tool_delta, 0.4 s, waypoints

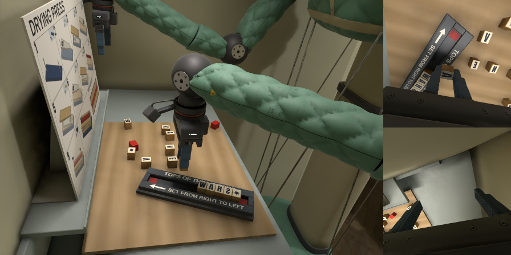R -276 272 959, 0 100 0, -9 0 100, 110. L 23 393 513, 0 100 0, -19 0 98, 25. Camera 487, 6 51 86, 99 -11 0

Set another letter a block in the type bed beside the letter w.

R500500500 L483468508500500543476
